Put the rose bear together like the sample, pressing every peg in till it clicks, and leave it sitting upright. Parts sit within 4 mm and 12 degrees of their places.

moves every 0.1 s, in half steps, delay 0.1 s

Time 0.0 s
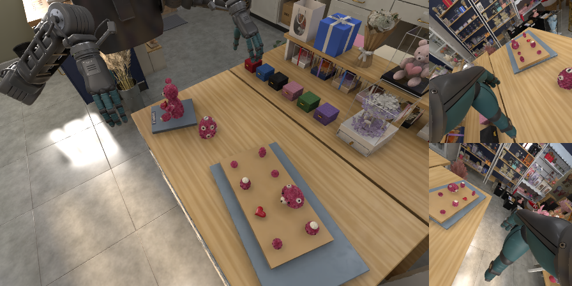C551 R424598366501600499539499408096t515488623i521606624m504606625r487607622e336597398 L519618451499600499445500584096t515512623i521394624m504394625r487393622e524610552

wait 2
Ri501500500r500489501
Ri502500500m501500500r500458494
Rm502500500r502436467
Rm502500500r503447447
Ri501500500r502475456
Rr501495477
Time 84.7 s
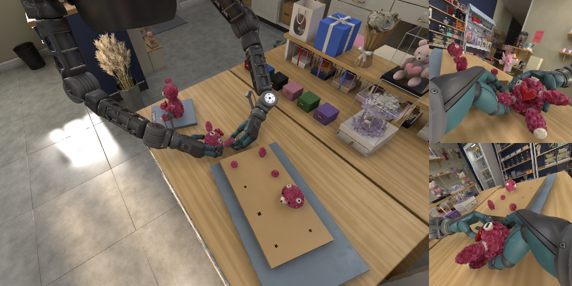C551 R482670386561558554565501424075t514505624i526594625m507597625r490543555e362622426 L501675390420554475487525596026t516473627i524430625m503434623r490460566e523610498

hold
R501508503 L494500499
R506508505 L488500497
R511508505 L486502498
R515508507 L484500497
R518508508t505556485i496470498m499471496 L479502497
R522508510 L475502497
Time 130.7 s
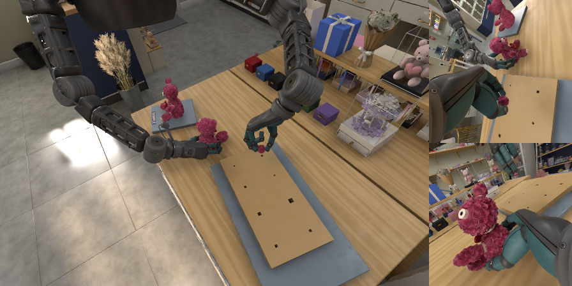C551 R478670387537559572589500455074t519501624i524589626m506592625r490543555e367612407 L521641357503594466593485466020t515471624i523436625m506437625r490458557e553580449

L413458559498526479500
L411464560498526479500i499505499
L411468560500526480500
L408474561500526480500
L407478563498526479500t501493499i499504499m500503499
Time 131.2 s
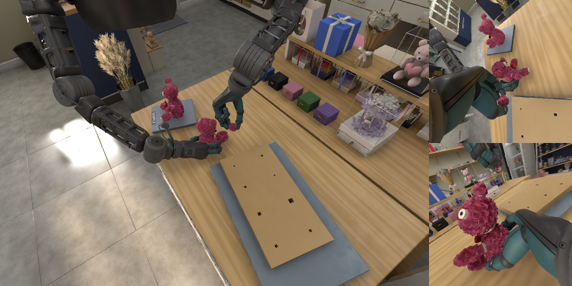C551 R478670387537559572589500455074t518501624i524589626m506592625r490543555e367612407 L497630374512592462577467445019t515471624i524436625m507437625r490457556e554577450

L408484566498528479500
Rt503556487i498470497 L409492564499528478500
L412500563500530476500
L419514557500530476500
L433532551499530478500
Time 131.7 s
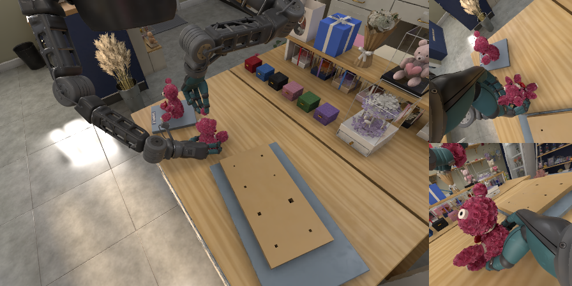C551 R478670387537559572589500455074t519501624i524589626m506592625r490543555e367612407 L476627388520588457556454431020t515471624i524436625m507437625r490457556e548584442

L455542535498524481500
L484542517500516487500
L501530503501508494500
L505516498
hold
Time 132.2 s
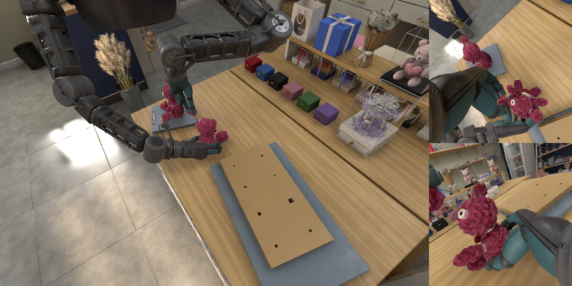C551 R478670387537559572589500454074t519501624i525589626m506592625r490543555e367612407 L467635395524585452535447423020t515471624i524436625m507437625r490457556e540591436

L500500500
hold
L497502501501500498500
L496506500500500496500
L498508499
L503510497499500497500
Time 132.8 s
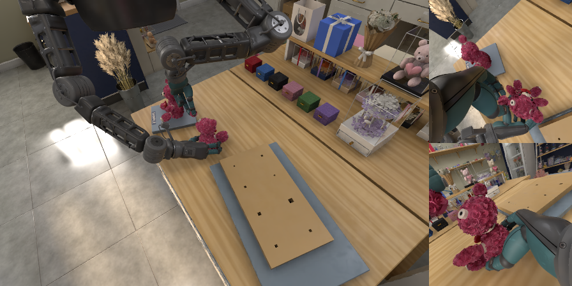C551 R478670387537559572589500454074t519501624i525589626m506592625r490543555e367612407 L467636395525584452534446423020t515471624i524436625m507437625r490457556e539592435

L508510497
L508512497
Rt503557486 L508510497
L506510496
L504508495
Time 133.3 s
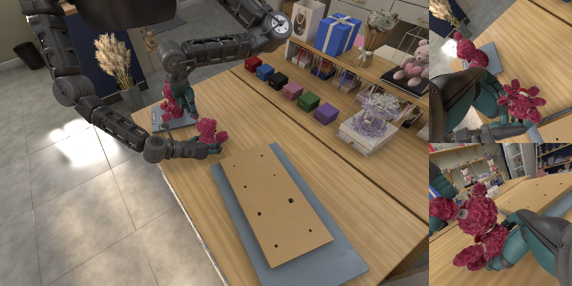C551 R478670387537559572589500454074t519501624i525589626m506592625r490543555e367612407 L469639394526584452534446423020t515471624i524436625m507437625r490457556e540592436

hold
hold
hold
L503502499t501485496i499508498m499506498r500501501
L503504499t502475491i498513495m499511495
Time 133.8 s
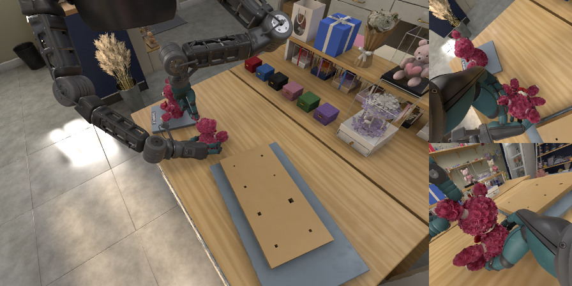C551 R478670387537559572589500454074t519501624i525589626m506592625r490543555e367612407 L469640394526584452534446423020t515471624i524436625m507437625r490457556e541592436

L503504499t503470488i497516494m499513494r500500501
Lt503470488i497517494m499514494r500499500
hold
Lr500500499
R497504501
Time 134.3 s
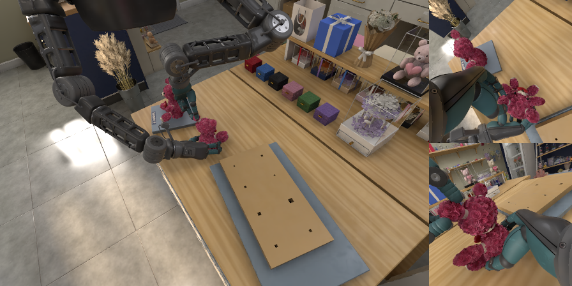C551 R478670387537559572589500454074t519501624i525589626m506592625r490543555e367612407 L470640394526584452534446423017t515469624i524436625m505438625r490457556e541592436

R495504502 L503504499
R491504505 L506506496t504469487i498518494m501514494
R489504506t504556486 L509510495t505465484i497520492m500516492
R486504507 L509512495t505461481i497522491m500518491
R485504509 L509514495500498500500t506459480i496522491m499519491
R482504510 L510516493t506459479m500518491
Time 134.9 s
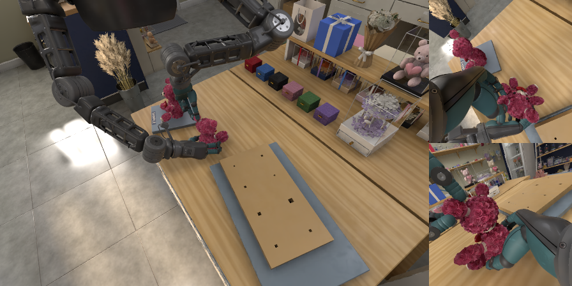C551 R478670387537559572589500454074t519503625i524591626m506594625r490543555e366613408 L470640393525584452534446423017t514470624i524437625m505439624r490457556e541591437

R482504511 L511518494i495520492m500518491
R480504511 L514520493
Rt501553485i498468498m500469496 L511522494
hold
hold
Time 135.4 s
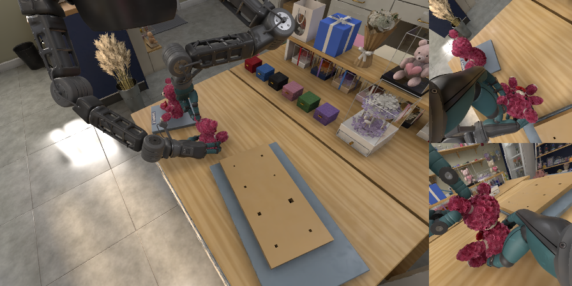C551 R477669388537559572589500454074t519508625i524596625m505598625r490543555e364613408 L471640393524584452534446423016t512470624i522438625m504439624r490457556e542591438

hold
R497506501 L506512496t506467486i499516494m501514494
R506506496 L503506499t502488497i500506498m501505498
R509506495 L501504498t500501500i500499500m500499500
R508504497i497468498 L503502499t499503500i499497500m500497500
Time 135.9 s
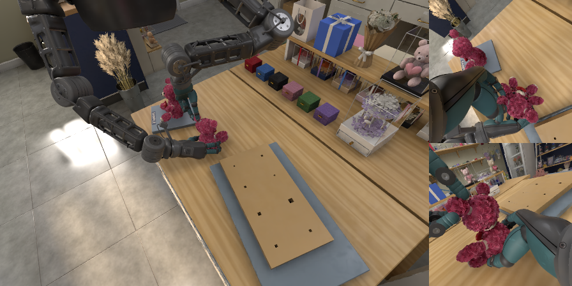C551 R477670388537559572589501454074t518506625i525594625m506597625r490543555e367613408 L470640393525584452534446423018t513471624i524437625m504439624r490457556e542591437

R505504498i497470498m499470496 Lt499504500i499495500m499495500
L497500501t501511499i500487500m500487500r500502504
L492490503t502511500m502488501r500503506
L486478507500498500500t502506500i501494500m502493501r500502508
L480460511500490500500
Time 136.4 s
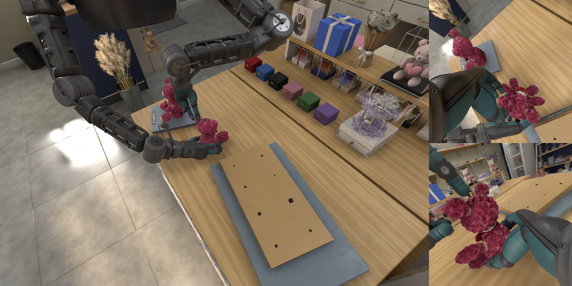C551 R478670387537559572589500454075t518505625i525594625m506596625r490543555e367613407 L470640393526584452534446423039t513480624i523426625m504427625r490459559e541591437

L476446513500480500500m501500500r500500504e488492468
L475436511500472500500t501499500m501500500e492474455
L481438507500468500500e498460451
L487448505500470500500r500500501e500460458
L489460504500474500500e500466467
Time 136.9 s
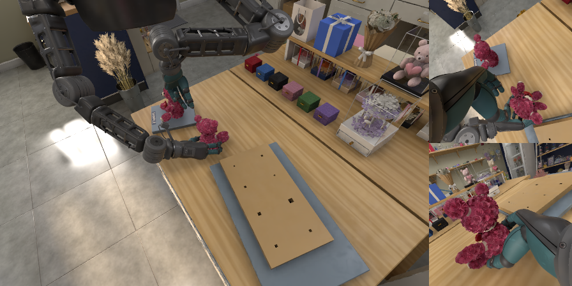C551 R478670387537559572589500454075t518505625i525594625m506596625r490543555e367613407 L465627396534584457547445431041t515481624i524425625m506426625r490460565e539587428

L495476502e499480482
L497492501e499492493
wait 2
R500500500500500500500
L500500500500498500500
Rt502555484i497471498m500471496
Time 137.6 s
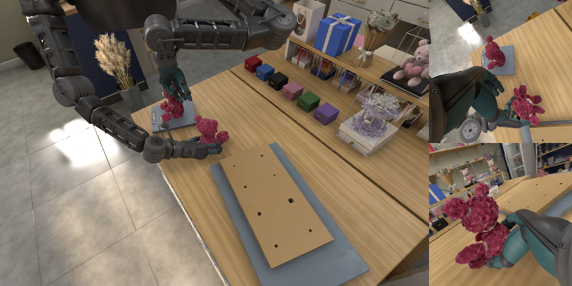C551 R478670387537559572589500455075t518505625i525594625m506596625r490543555e367613407 L464621397539584461555445437041t515481624i524425625m506426625r490460566e539582424

hold
Rt502548489i498475499m500475497
Rt500521499i499490501m500489500
Rt500499500i500501500m500501500
Rt500497499i500503500m500503500
Rt500496499i500505500m500505500 L500500500
Rt499483497i500509499m500509500r500498504
